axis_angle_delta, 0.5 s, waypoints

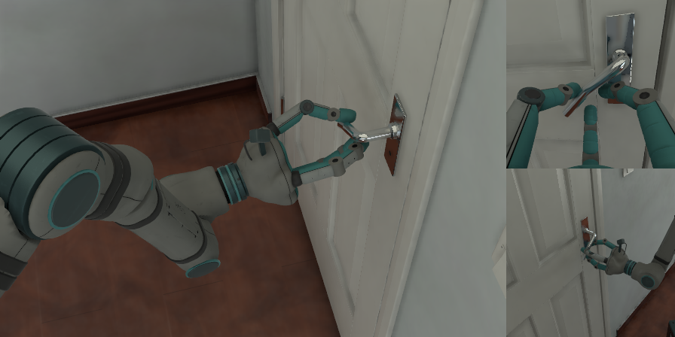R 684 -163 964, 79 -61 10, -46 -69 -56, 32, tips 0 -28 180, 21 12 178, -21 12 178. Camera 23 -437 1918, 46 32 -83, 52 -85 -4

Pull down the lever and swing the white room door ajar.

position: -3.7 4.3 -0.4; rotation: 0.42 0.45 -0.79 4.0; gripper: 1.6; thumb: 0.0 1.4 -0.6; index: 0.0 0.0 0.0; middle: 0.0 0.0 0.0
